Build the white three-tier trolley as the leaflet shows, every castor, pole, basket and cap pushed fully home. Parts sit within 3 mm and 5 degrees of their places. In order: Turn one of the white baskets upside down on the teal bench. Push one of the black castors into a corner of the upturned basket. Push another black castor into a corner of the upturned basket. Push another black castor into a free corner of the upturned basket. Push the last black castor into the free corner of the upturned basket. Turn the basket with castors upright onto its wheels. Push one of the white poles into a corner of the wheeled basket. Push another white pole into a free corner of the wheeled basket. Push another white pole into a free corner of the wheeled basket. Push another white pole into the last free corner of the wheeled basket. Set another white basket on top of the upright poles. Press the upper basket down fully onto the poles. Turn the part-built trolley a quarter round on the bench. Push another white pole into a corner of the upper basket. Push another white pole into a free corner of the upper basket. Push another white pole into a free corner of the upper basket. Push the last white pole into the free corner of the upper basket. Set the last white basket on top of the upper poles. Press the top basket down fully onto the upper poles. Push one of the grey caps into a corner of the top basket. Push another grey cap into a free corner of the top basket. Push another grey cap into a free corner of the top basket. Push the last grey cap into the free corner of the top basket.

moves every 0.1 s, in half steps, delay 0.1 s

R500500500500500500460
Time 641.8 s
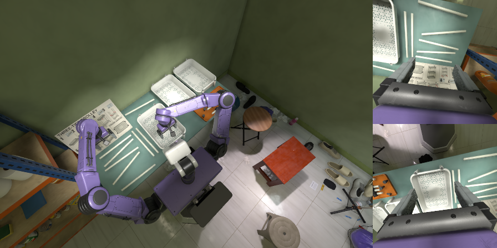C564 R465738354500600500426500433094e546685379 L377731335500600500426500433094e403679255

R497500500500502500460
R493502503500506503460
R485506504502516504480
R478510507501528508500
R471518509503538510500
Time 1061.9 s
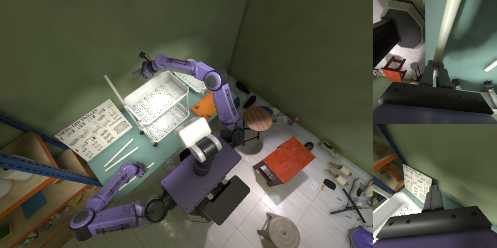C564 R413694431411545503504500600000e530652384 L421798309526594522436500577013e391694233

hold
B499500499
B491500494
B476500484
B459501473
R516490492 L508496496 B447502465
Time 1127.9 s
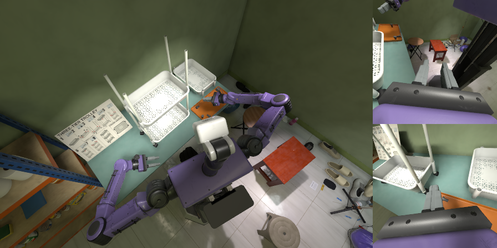C564 R525765433415545527530500595000e621689372 L450762314592533522523500403031e402711225

hold
hold
hold
R501488498500494497500
R500474497499488494500
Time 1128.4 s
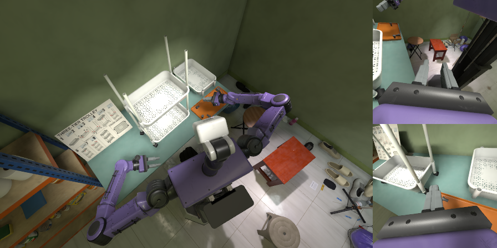C564 R525765433415545527530500595000e621689372 L451763314591534522523500403031e402711225

R502452494499478487500
R503434492497468480500
R507422490497462473500
R511418491497458469500
R514416490497456466500
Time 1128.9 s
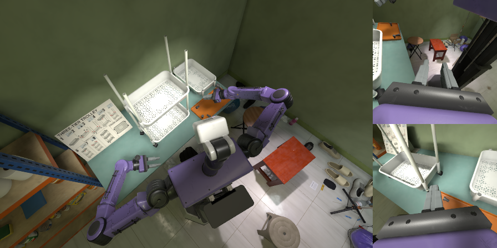C564 R525757432416552515517499599000e616677374 L451763314591534522523500403031e402711225

R517416490498454464500
R517416490500454466500
R517416490501452467500
R519416491501452467500
R517414493503452468500e445454491
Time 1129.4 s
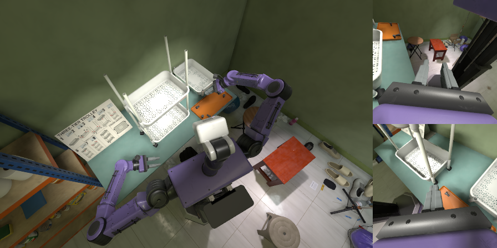C564 R528741430428569492488499599000e603659372 L451763314591534522523500403031e402711225

R517414493506454467500e449460493
R516414494506454467500
R516416494507452469500
R518414495507452469500
R517414497509452470500
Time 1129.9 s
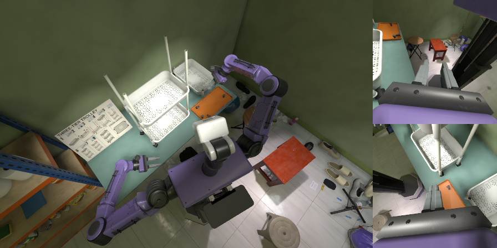C564 R532725429448582476460501592000e593651370 L451763314591534522523500403031e402711225

R518414498511452471500
R518414498511452471500
R518414498512452472500
R517414500514452470500
R516412502515452472500
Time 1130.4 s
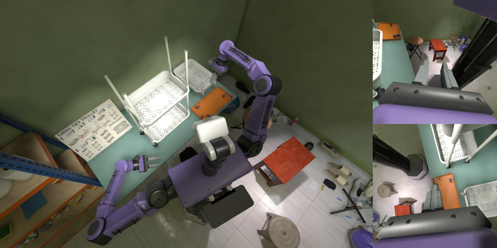C564 R535709429473591470435505576000e584646369 L451763314591534522523500403031e402711225

R517412504515454472500
R517412504517454473500
R517412504518454474500
R517410507518454474500
R517408507520454475500
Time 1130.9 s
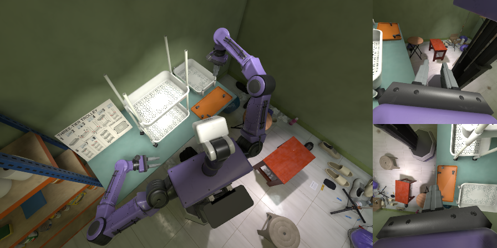C564 R538693429498597476417512554000e575642366 L451763314591534522523500403031e402711225

R516408509520454475500e473488483
R513408509522454476500
R515408510522454476500
R514406512523456477500
R512406511525456478500
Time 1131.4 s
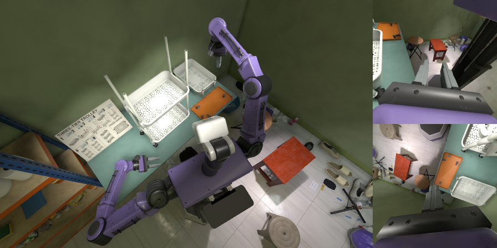C564 R541676431518598492406520529000e570640363 L451763314591534522523500403031e402711225

R511404512527456480500
R511404512528456481500
R510402514529456484500e507484476
R510400514529456484500e513484478
R508400516530456485500e517486480
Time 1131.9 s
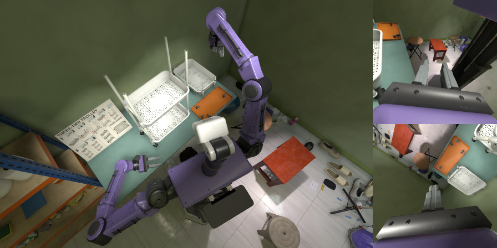C564 R543658433530594515404529506000e568636358 L451763314591534522523500403031e402711225

R507400515532456486500
R506400516531460487500
R502404514529462491500
R502420511525472493500
R501440508518480495500
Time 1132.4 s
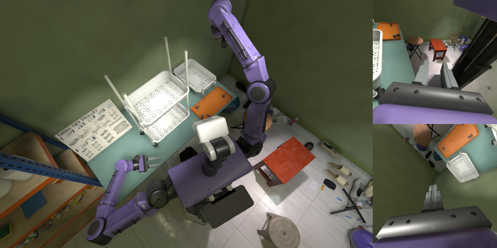C564 R545639436530586541408538487000e570634354 L451763314591534522523500403031e402711225

R501464506
hold
hold
R500498500
hold
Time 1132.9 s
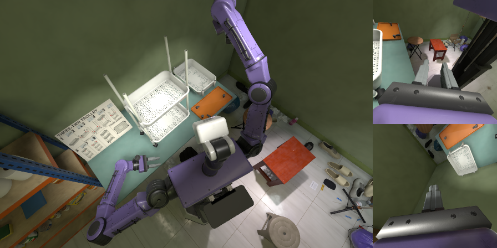C564 R545632437527582550411541482000e571633353 L451763314591534522523500403031e402711225

hold
B497500505
B490500518
R500500500500498500500 B479499538
R500496493 B470498557
R498494486 B465498568
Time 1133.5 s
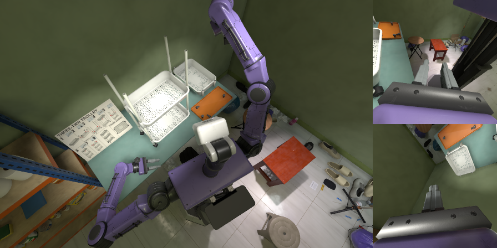C564 R540632436525582551411541478000e569633351 L451763309591534525527499404031e405711217

L500498490 B465498567
B469498559
B477499545
L501500508 B488499523
R501504513 B497499508
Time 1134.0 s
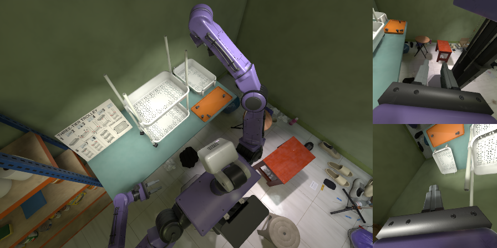C564 R517631421515582556417541461000e561633346 L454763280584534542544500410031e428711181

R500504510 B500499505
B500499512
L500500500 B500499520
B500499526
R499496494 B500499532
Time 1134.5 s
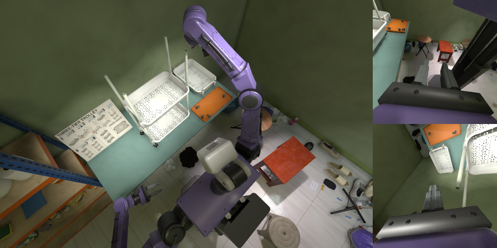C564 R509632420512582556420541457000e558633346 L454763275582534546549500413031e432711176

B500499539
B501499545
L498500499 B500499551
L500500497 B500499555
B500499561
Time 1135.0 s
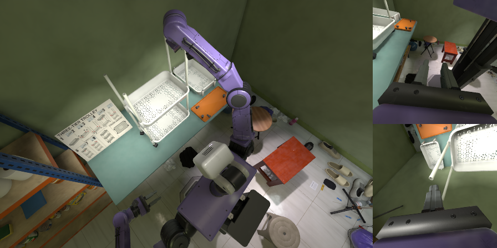C564 R487632415504582557426541446000e546633348 L452763264575534557561500421031e444711162

R501498496 B500499565
B500499571
B500499574
R498500499 B500499578
B500499581
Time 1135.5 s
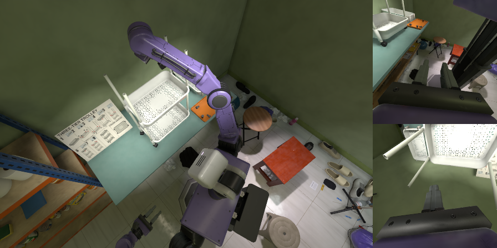C564 R457632401492582557439541432000e525633348 L453763246562534571576500434031e469711144

B500499585
B501499587
B501499590
R500500500 B501499592
B500499594
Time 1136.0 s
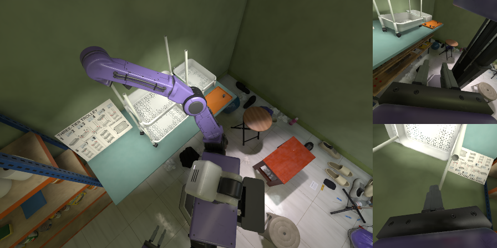C564 R416632369475582551463541417000e500633340 L461763220536534587592500461031e505711129

B500499594
B500499594
L503500500 B501499594
B501499595
B501499594
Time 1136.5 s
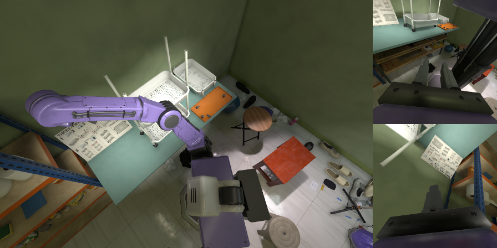C564 R390632329461582542489541410000e476633324 L476763200510534593599500490031e548711125

B501499593
B501499591
B501499589
B501499587
B501499583
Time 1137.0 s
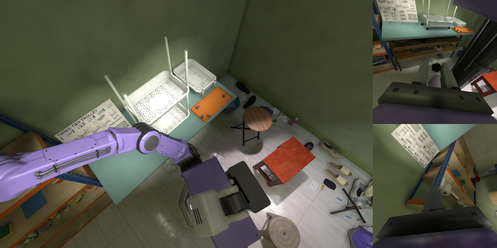C564 R374632274449582526520541411000e458633302 L499763183477534591597500524031e589711136

B501499580
B501499576
B501499572
B501499568
B501499564
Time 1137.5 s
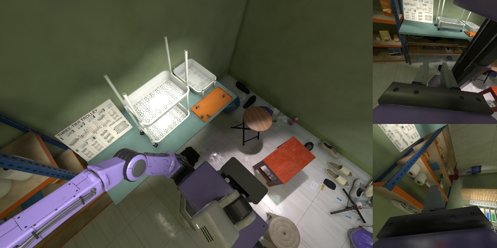C564 R376632230444582512543541420000e449633279 L521763175453534582587500550031e620711154

B501499559
R498500503 B501499553
B500498547
L497498500 B500498542
B501498536
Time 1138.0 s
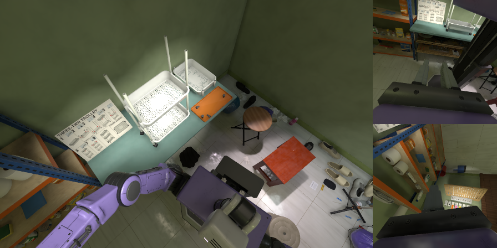C564 R385632199443582500558541430000e447633262 L538763174438534571575500566031e639711173

B501498529
B501498525
R497502500 B500498519
R499500504 B500498511
hold
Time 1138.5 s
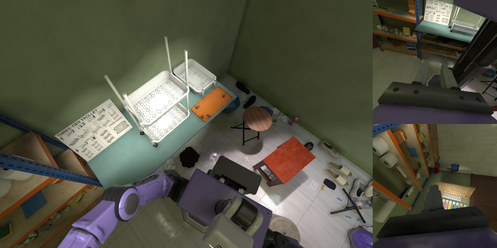C564 R391632184443582495565541436000e447633253 L546763174432534564568500573031e647711183

L499500502 B494498500
B482498499
B467499497
B455499489
B445500487
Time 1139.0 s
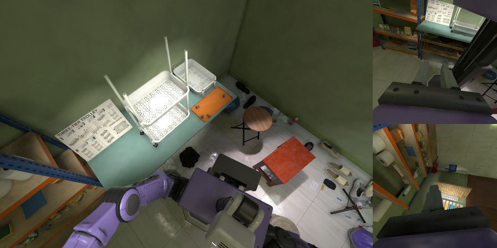C564 R395633183444582493567541439000e450633256 L551764179430534562566499575031e652711192

B437501488
B432501488
B430501491
B431501493
B436502492
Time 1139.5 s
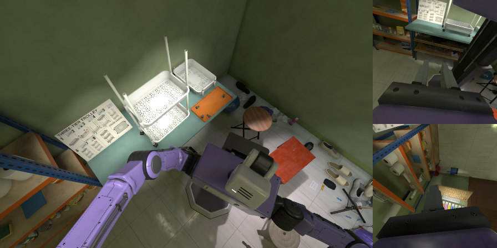C564 R409632214443582493567541438000e464633283 L565763207430534563567500574031e666711217

B443502493
B453502496
B465502498
B479502499
B492502499
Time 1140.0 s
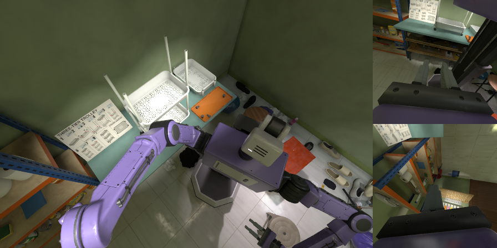C564 R422631240443582494566541436000e477633308 L577763231431534564568500573031e677711239

B499502498
B501502491
B501502483
B501502474
R500496510 B500502466
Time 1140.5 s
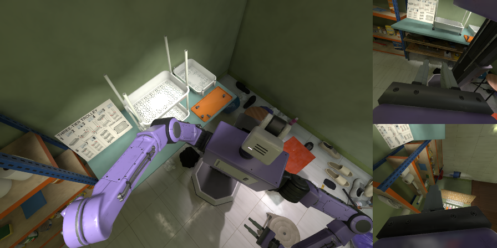C564 R420632244443582496564541435000e478633312 L575763231433534566570500572031e676711238

B499502459
R496500502500502500500 B500502453
L498500499 B500502447
B500502440
L497500500 B500502434
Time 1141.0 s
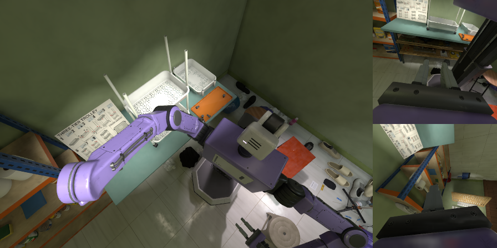C564 R412631267443582504553541426000e478633325 L563763231443534575579500561031e664711223

R501500506 B501502429
L499500502500502500500 B501502424
B500502420
B500502417
B500502414
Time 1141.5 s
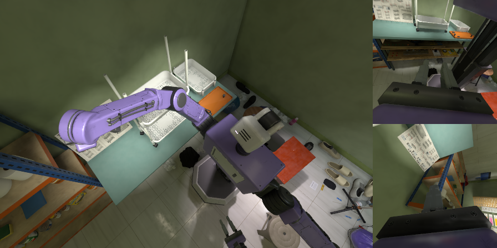C564 R405632307446582518533541415000e484633347 L542763235464534587592500539031e638710202

L500498503 B501502412
B501502409
B501502408
R499500502 B501502406
B501502406
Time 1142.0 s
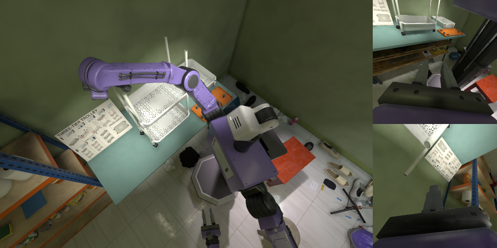C564 R410632357454582534506541409000e497633371 L519763247492534594600500509031e600710186

B501502406
B501502407
B501502410
B501502412
B500502415
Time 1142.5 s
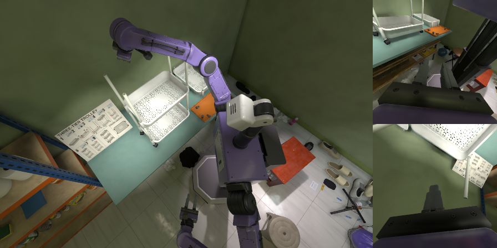C564 R431632405467582547477541412000e518633391 L500763266522534591597500477031e558710182

B501502418
B501502422
B501502427
R500500497 B501503430
B501503438
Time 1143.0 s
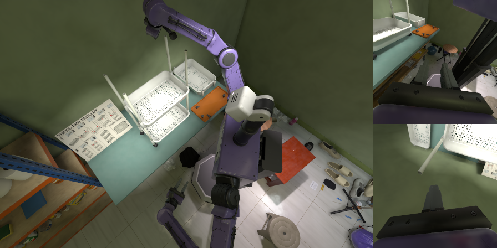C564 R462632439481582554454541421000e542633402 L490763287546534582587500451031e521710191

R500498497 L501500498 B502503443
B502503449
B502503455
R497500498 B502503460
B502503468
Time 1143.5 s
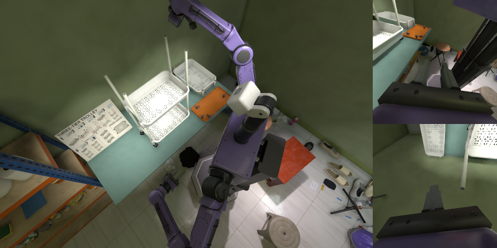C564 R488631457492582557439541432000e559633405 L486763302561534572576500435031e499710202

L501500498 B502503476
R498500499 L500500497500498500500 B502503483
R497500498 B502503491
hold
hold
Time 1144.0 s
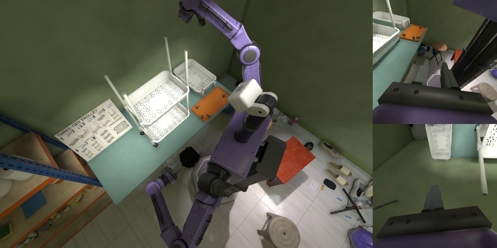C564 R498632463496582557434541437000e565633406 L485763308566534567571500430031e491710207

hold
hold
hold
R499512504500500500538 B500500500
R496528509
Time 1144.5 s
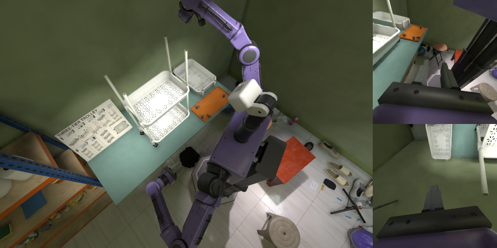C564 R498632463496582557434541437000e565633406 L485763309566534567571500430031e491710208

R495558518
R492586526501502498500
R490616532
R489634534502502497500e541510539
R490646532e538516544
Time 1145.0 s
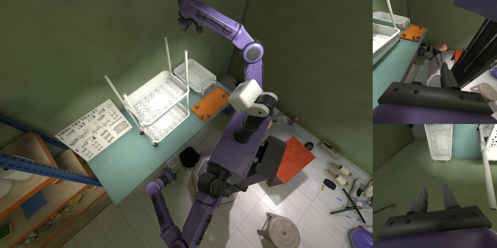C564 R497645467498582558434542438038e570633408 L485763308566534567571500430031e491710207

R491648530501502498500e529520545
R491650530e519522543
R491650530500502497500e510524541
R491652530e503526541
R491654530e497528539
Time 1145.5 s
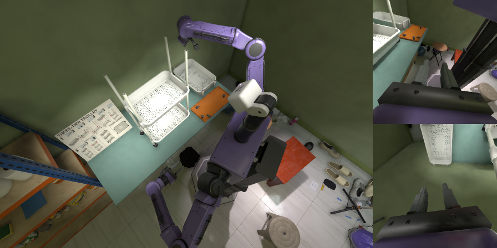C564 R495673473500581558434544439038e575636416 L485763309566534567571500430031e491711208

R494654530501500498500e492530539
R494652530e485532538
R495652528e481534538
R492652529500500500500e473538538
R494652530e469542537
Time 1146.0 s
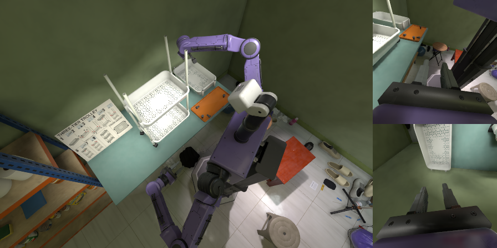C564 R493701479501581559434545440038e573642424 L485763309566534567571500430031e491710208

R494652530e465546536
R494652530e463550535
R495652528e460554533
R495652528499500502500e456558530
R494652530499498504500e455562529
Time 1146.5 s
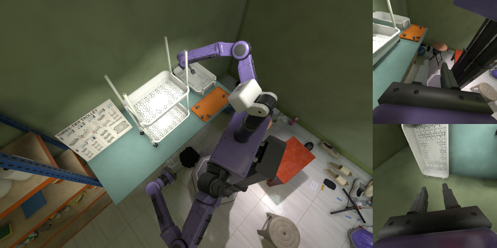C564 R492730484501581559434545440038e566651430 L485763309566534567571500430031e491710208

R495652531e453568528
R495652531499498504500e453574528
R497650532
R494650533498498503500
R496650534498498503500
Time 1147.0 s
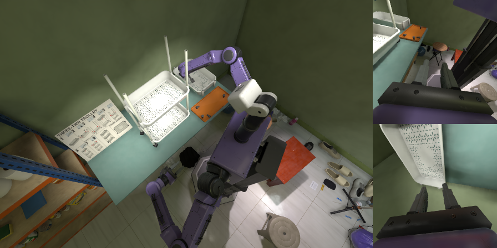C564 R491758490500581558434543439038e557663435 L485763309566534567571500430031e491711207

R496646534499498504500e457598516
R496634534499498504500
R497618532499498504500
R498590528
R499562519
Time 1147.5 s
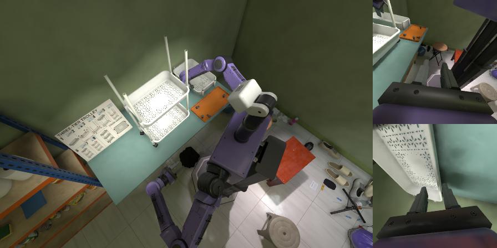C564 R491782496498582557433541438038e548681438 L485763309566534567571500430031e491710208

R498534510
hold
hold
hold
hold
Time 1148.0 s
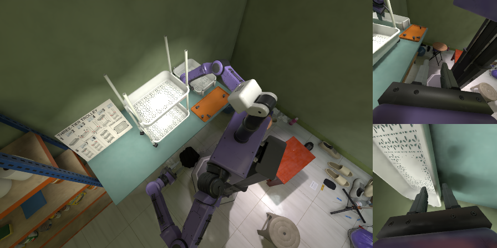C564 R490790498497582557433541438038e546688438 L485763309566534567571500430031e491710208

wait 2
R498508506
R498518513500498500500
R498534523
R497544532
R498552538
R498554538
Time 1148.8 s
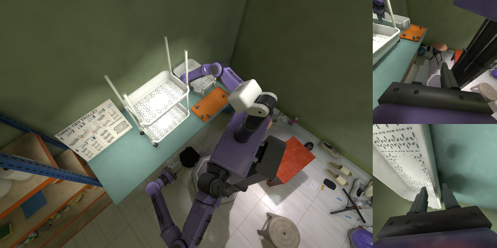C564 R490794501497582557434541437038e545692438 L485763309566534567571500430031e491710208

R496548534
R498540528
R498530520
R500522514
R500514510
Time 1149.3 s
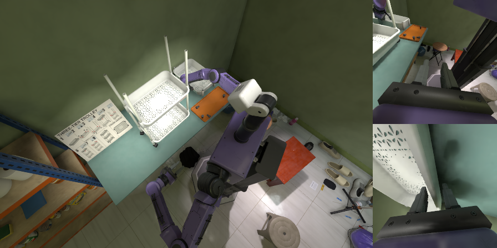C564 R489802507497582557434541437038e544705437 L485763309566534567571500430031e491710208

hold
hold
hold
hold
R500500500500500500462
hold
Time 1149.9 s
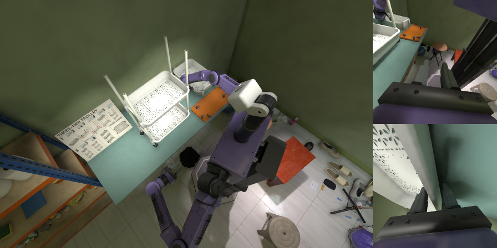C564 R489805508496582557434541437038e543708436 L485763309566534567571500430031e491710208

hold
hold
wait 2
R500496500
R500490500
R500474500
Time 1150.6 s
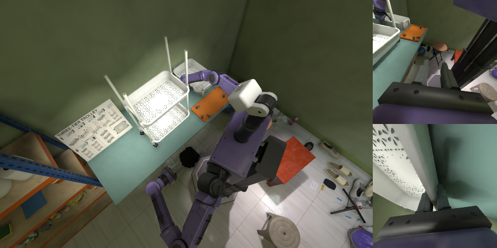C564 R489805508496582557434540437015e543708436 L485763309566534567571500430031e491710208

R499454502
R499432502e518440515
R500416500
R501406498500500500500
R501398498 L500498500500500500540
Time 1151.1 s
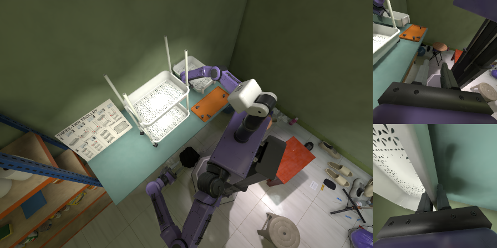C564 R489795508496582557434540437015e545700438 L485763309566534567571500430031e491711208

R505390496 L500490500503500500540
R512380494e544408511 L497480500504500498540
R522368486e556400510 L496466502508498499524
R531360477e570396508 L494456505512498496500
R538354470e579394502 L490448508517498497500
